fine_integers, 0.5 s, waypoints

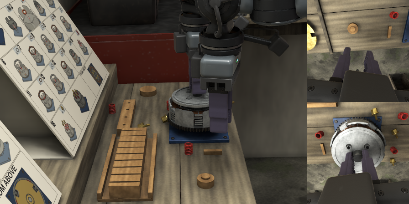R 340 -1 104, 0 0 -100, 15 -99 0, 19. L 309 200 119, 0 0 -100, -26 -97 1, 30. Base. Camera 374 922 468, 6 -92 -40, -100 -4 -5
33975,-76,10413,-31288,-2437,-57,1882,30898,19971,11935,31099,-4077,-53,3010,0,0,0

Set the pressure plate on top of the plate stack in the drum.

33972,-95,10148,-31287,-2436,-50,3129,30928,19973,11926,31102,-4078,-51,3010,-7,13,1
